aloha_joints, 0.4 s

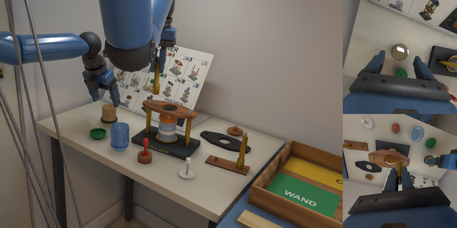R joints -26 18 97 0 -112 -2, 491 -15 260, 3 1 -100, -46 89 0, 15. L joints -9 -7 95 -8 -67 -160, 470 181 104, 38 6 -92, 16 -99 0, 78. Torso joints 817. Base. Camera -289 -592 540, 76 50 -40, 58 -81 8
[-0.158, -0.124, 1.666, -0.131, -1.166, -2.793, 0.83, -0.456, 0.307, 1.689, -0.003, -1.960, -0.027, 0.16, 0.817, 0.000, 0.000, 0.000]

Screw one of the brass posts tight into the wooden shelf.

[-0.159, -0.124, 1.667, -0.131, -1.167, -2.792, 0.83, -0.512, 0.418, 1.488, -0.004, -1.892, -0.268, 0.00, 0.817, 0.000, 0.000, 0.000]
